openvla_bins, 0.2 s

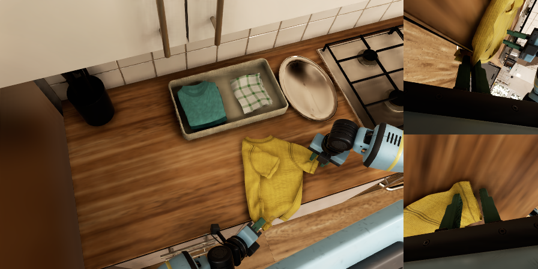R 403 89 1086, 0 42 91, 82 52 -24, 30. L 186 282 997, 64 -33 69, 36 -67 -65, 5. Base. Camera 1944, 1 -42 -91

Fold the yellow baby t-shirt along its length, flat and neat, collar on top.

127 128 129 128 128 128 58 128 128 128 128 128 128 5 128 128 128
